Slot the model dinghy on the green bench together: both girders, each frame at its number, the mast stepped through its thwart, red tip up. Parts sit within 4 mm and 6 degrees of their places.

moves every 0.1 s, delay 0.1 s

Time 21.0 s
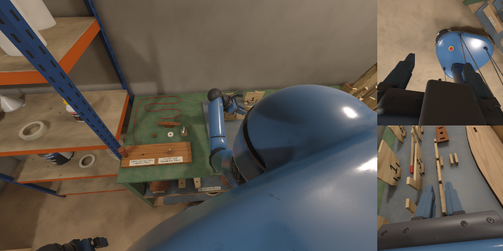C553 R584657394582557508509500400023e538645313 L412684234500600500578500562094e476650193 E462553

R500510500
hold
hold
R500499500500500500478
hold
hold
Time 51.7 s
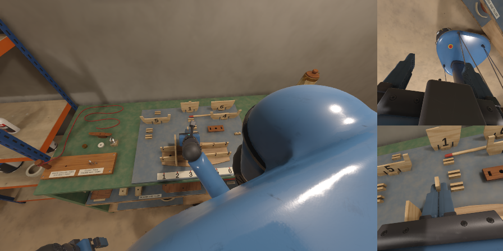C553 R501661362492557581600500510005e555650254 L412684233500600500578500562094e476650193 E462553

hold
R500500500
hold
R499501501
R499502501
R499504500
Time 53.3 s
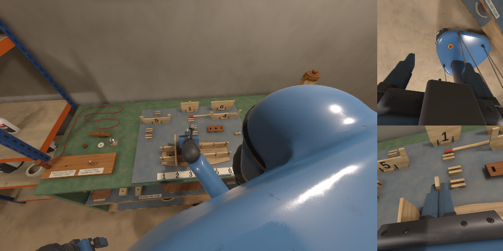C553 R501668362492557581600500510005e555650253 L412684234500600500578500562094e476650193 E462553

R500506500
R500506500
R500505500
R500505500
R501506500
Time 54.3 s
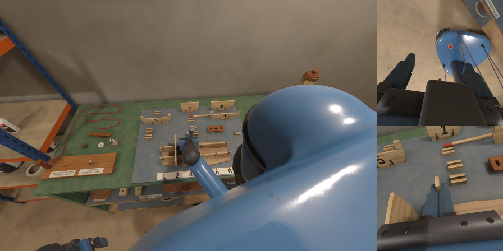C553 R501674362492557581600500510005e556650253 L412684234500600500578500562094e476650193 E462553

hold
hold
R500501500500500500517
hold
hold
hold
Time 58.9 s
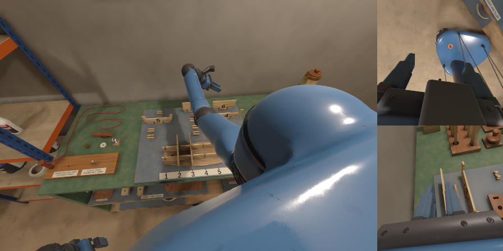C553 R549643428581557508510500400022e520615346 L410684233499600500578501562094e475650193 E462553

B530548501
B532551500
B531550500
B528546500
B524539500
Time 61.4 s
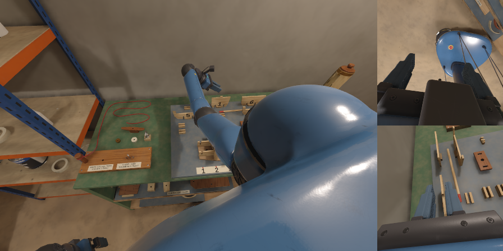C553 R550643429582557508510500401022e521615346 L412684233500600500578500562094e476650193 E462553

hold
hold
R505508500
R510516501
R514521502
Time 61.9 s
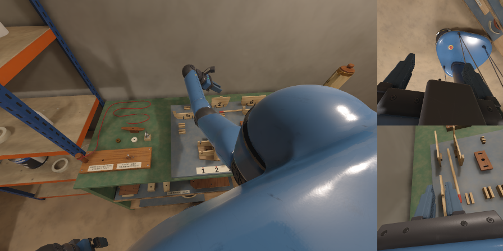C553 R551645429582557508510500400022e521615346 L412684234500600500578500562094e476650193 E462553

R515523502500500501500
R514525501
R512525501
R507521501
R502516500
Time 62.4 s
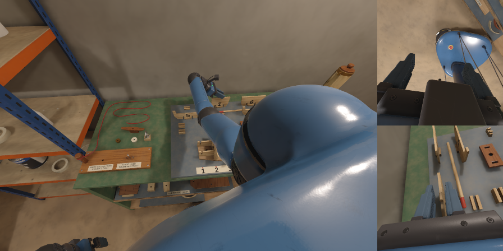C553 R558658430582557508510500400022e525616347 L411684234500600500578500562094e476650193 E462553

R500509500
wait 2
R500499500500500500478
hold
R500500500
hold
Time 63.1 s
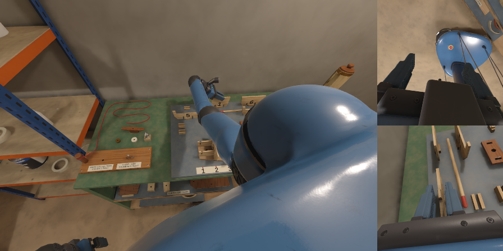C553 R558662430582557508510500400022e525615348 L411684234500600500578500562094e476650193 E462553

hold
hold
hold
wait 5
R499499499
hold
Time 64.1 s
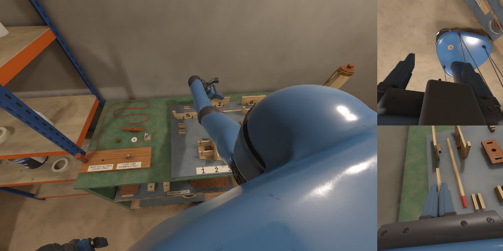C553 R558662430582557508510500400006e525615347 L412684234500600500578500562094e476650193 E462553

hold
hold
R500493500
R500486500
R500485499
R500487499
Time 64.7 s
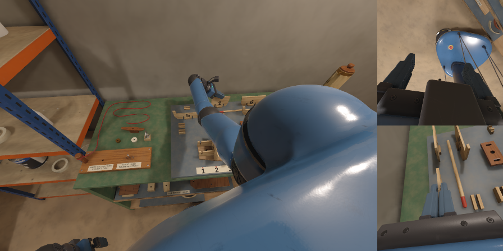C553 R558658430581558508510500400006e525616346 L411684234500600500578500562094e476650193 E462553

hold
R500497500
hold
hold
hold
R500495500e500494501 L500496499e500495500
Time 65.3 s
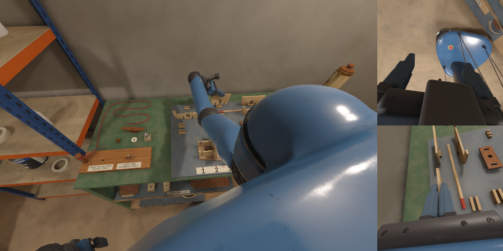C553 R558655430582557508510500400006e525616346 L412684234500600500578500562094e476650193 E462553

R500487500e500487501 L500488500e500488500
R500480500e500481500 L500480500e500482500
R500475499e500480500 L500474500e499480501
R501474499e500479500 L500474499e499479501
R501476499e500479500 L500477500e500479500
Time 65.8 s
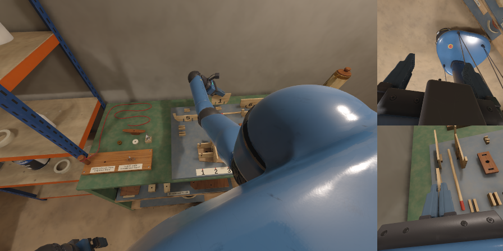C553 R558654430582557508510500400006e525616346 L412683234500600500578500562094e476650193 E462553

R500479500e500478500 L501479500e500479500
R500480500e500479501 L500480500e500479500
R500483500e500479501 L500484499e502479499
R500491499e500484501 L500491500e502484499
hold
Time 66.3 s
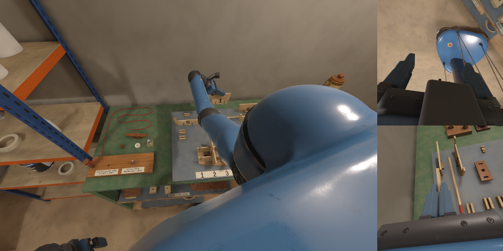C553 R558654430582557508510500400006e525616346 L412683233500600500578500562094e476650193 E462553

L500500500
hold
hold
R496489500499499501500
R491480499498496502500
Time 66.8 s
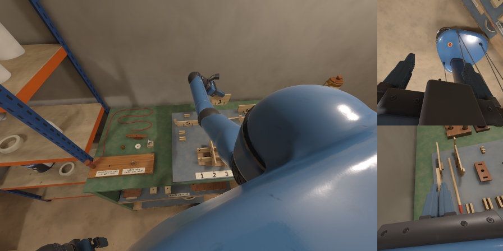C553 R558655429582557508510500400006e525616346 L412685234500600500578500562094e476650193 E462553

R482482494497492504500
R474489489496488505500
R471497485495485505500
R471502483495484505500
R472506481495483505500
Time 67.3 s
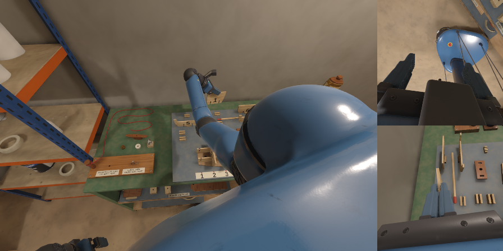C553 R547649425575564518528495404006e523625338 L412684234500600500578500562094e476650193 E462553

R474508480496483504500
R477509478497483503500
R478509476497483503500
R479509474497483502500
R479509473498482502500
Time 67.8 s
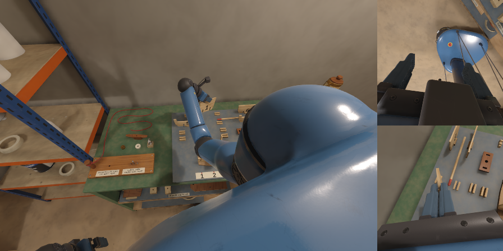C553 R533653414561571536558492419006e522639321 L412684234500600500578500562094e476650193 E462553

R482508472499482501500
R483508471499482501500
R485507470499482500500
R486507468500482500500
R488506466501483500500
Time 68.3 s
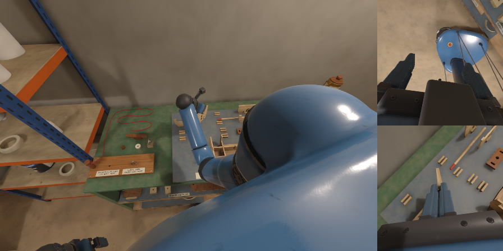C553 R523658398544573552582491444006e527649301 L412684234500600500578500562094e476650193 E462553

R489505465502483500500
R491504463503482499500
R493503462503482499500
R495502460504483500500
R496501458505483500500
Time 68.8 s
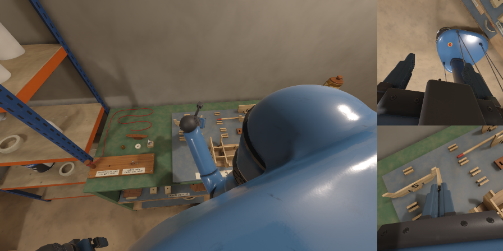C553 R518660378524570567596492474006e538654275 L412684234500600500578500562094e476650193 E462553

R498501456507483501500
R501501454508484502500
R503503454508487504500
R504506459507489505500
R503510472504493504500
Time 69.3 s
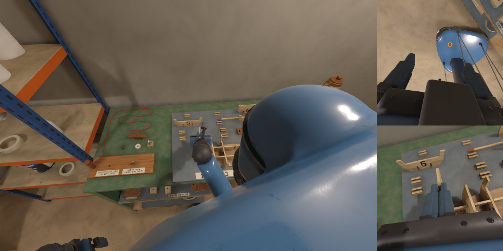C553 R518661354500561579600496502006e559645242 L412684234500600500578500562094e476650193 E462553

R501512486502497503500
R500509496
R500504500
hold
hold
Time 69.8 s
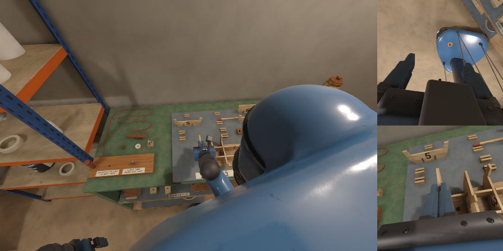C553 R519665345492557582600500509006e566638230 L412684234500600500578500562094e476650193 E462553

hold
R501500499
R501501499500499499500
R501504500
R500505500
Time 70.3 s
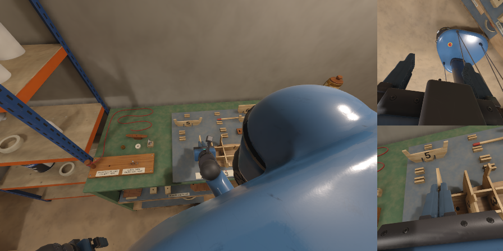C553 R519666345492557582600500510006e566637230 L411684234500600500578500562094e476650193 E462553

R500505500
R500505500
R500505500
R500505500
R500505500
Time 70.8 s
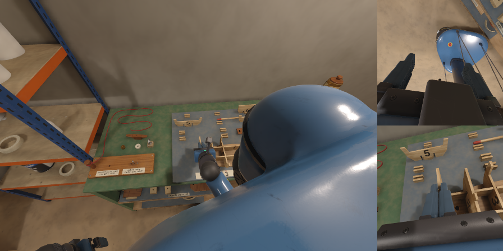C553 R519669345492557582600500510006e566637230 L412684234500600500578500562094e476650193 E462553

R500506500
R500506500
R500505500
R500505500
R501505500
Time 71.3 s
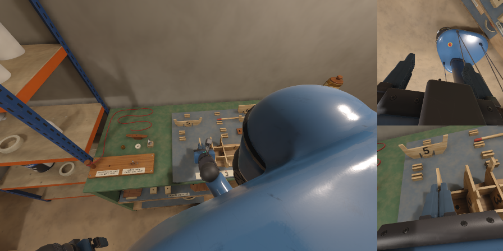C553 R519672345492557581600500510006e566637230 L412684234500600500578500562094e476650193 E462553

R501505499
R500505499
R500506500
R500506500
R500505500
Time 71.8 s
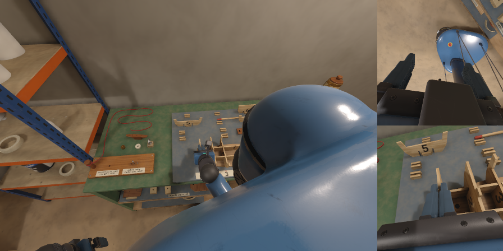C553 R519675345492557582600500510006e566637230 L412684234500600500578500562094e476650193 E462553

R500505500
R500505500
R500505500
R500506500
R500506500
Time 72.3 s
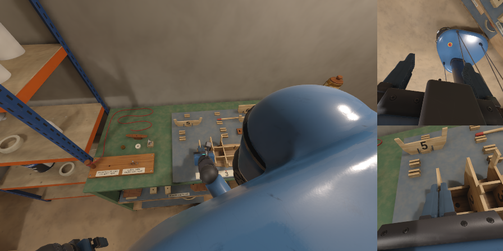C553 R519678345492557582600500510006e566637230 L412684234500600500578500562094e476650193 E462553

R500503500
hold
hold
R500500500500500500516
hold
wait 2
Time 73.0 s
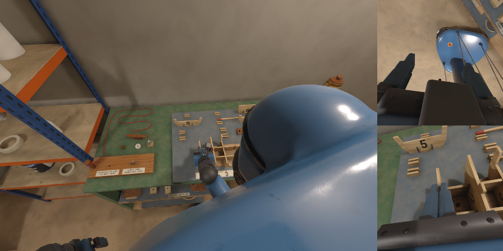C553 R519679345492557582600500510009e566638230 L412684234500600500578500562094e476650193 E462553

R500500500
hold
R500496500
R500484500
R500477503499501499500
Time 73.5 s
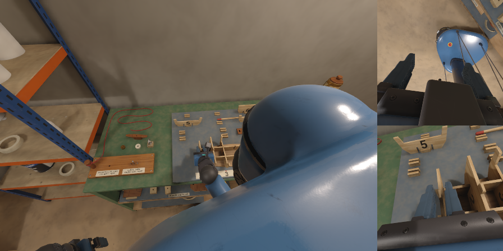C553 R519678345492557582600500510022e566638230 L412684234500600500578500562094e476650193 E462553

R501481510497503497500
R500488518494506495503
R499495526490509495500
R497500531489512496500
R496503532489514497500
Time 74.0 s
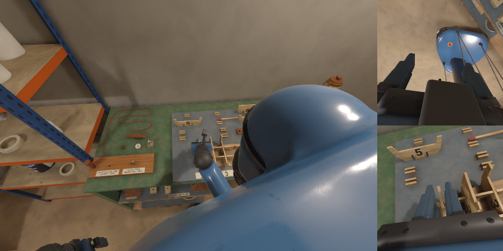C553 R519671354505566575600494500022e559645241 L411684234500600500578500562094e476650193 E462553

R495504531490516499500
R495503530492517501500
R496502529494517501500
R496501528495517501500
R495500528497517502500
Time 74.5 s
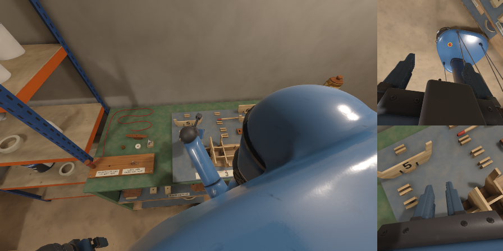C553 R516673371525577559595491471025e541654269 L412684234500600500578500562094e476650193 E462553

R496498528498518502500
R496498527498518502500
R496497526499518501500
R497496524500518501500
R498495524501517501500
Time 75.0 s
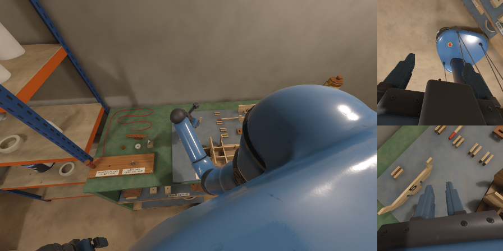C553 R514672386541579545580492441025e528651292 L412684234500600500578500562094e476650193 E462553

R498495523501517500500
R498494522502518500500
R499494521503517500500
R500495519503517499500
R500496518503517498500
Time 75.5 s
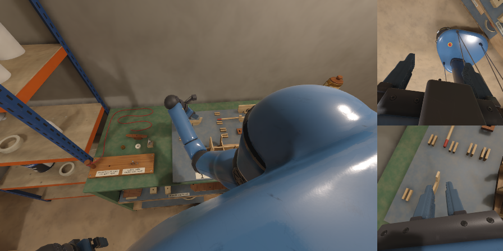C553 R513669398554578532556495417025e519644310 L412684234500600500578500562094e476650193 E462553

R501497517504517498500
R501500516504517498500
R502504513504517497500
R503510509504516497500
R505519502503515497500
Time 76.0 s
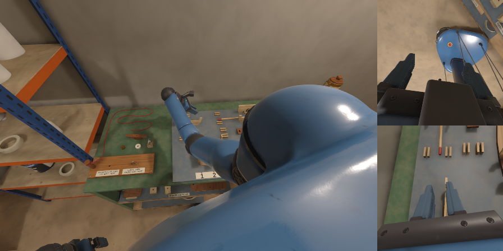C553 R513670407566573517526499403025e512634325 L412684234500600500578500562094e476650193 E462553

R505525496502513497500
R504526493500508498500
R503520493499504500500
R501510495
R500502498
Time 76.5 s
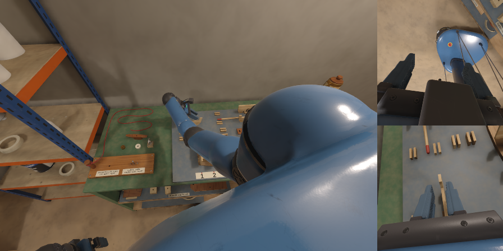C553 R516682405570571506509500400025e510628330 L412684234500600500578500562094e476650193 E462553

hold
hold
R508505501500500497500
R515511501501500495500
R517515501501500494500
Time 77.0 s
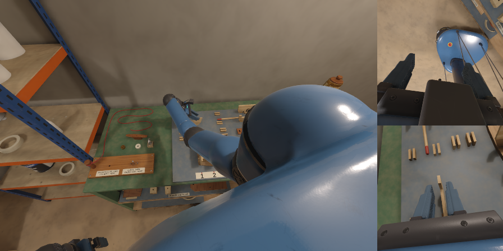C553 R518683405572569506509500400025e510628330 L412684234500600500578500562094e476650193 E462553

R516517501500499495500
R510517501500499497500
R503515501
R500508500
hold
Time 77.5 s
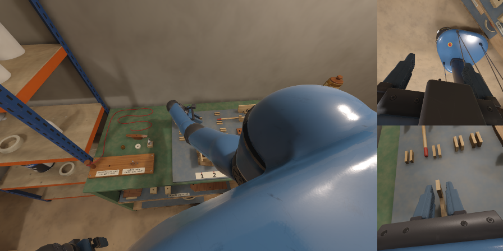C553 R523692405576564507510500400025e510626333 L411684234500600500578500562094e476650193 E462553

R500500500
R500500500500500500475
hold
hold
hold
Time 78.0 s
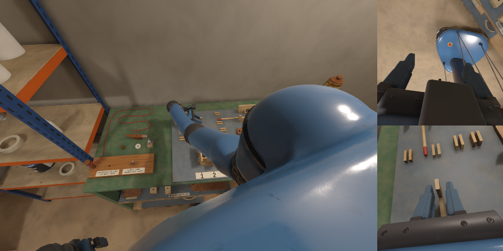C553 R523692405576564507510500400025e510626333 L411684234500600500578500562094e476650193 E462553

hold
hold
hold
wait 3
R500486500
R499473501500499501500
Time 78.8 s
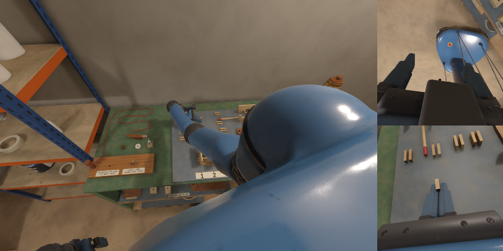C553 R523691405576564507510500400006e511627332 L412684234500600500578500562094e476650193 E462553

R494467500499495502500
R488466499498489504500
R484469497498485505500
R484474495498483504500
R485476492499482504500
